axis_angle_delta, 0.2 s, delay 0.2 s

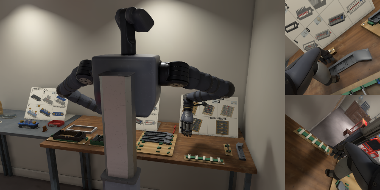R 379 -280 121, 0 0 -100, -100 -1 0, 45, tips 15 17 124, 21 77 125, 4 76 125, -13 77 122, -27 79 109. L 465 246 33, 0 0 -100, -100 0 0, 48, tips 15 -16 124, 21 -79 125, 4 -78 125, -12 -79 122, -28 -81 109. Base. Camera -929 -317 705, 94 24 -25, 25 -97 -2

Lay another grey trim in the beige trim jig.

right position: 0.0 0.0 0.0; gripper: 4.5; thumb: 0.0 -0.1 0.0; index: 0.0 0.0 0.0; ring: 0.0 0.0 0.0; little: 0.0 0.0 0.0
left position: 0.0 0.0 -1.9; rotation: -0.05 -0.11 -0.99 0.5; gripper: 4.8; thumb: 0.0 0.0 0.0; index: 0.0 0.0 0.1; ring: 0.0 0.0 0.0; little: 0.0 0.0 0.0
base: 0.0 0.0 0.0
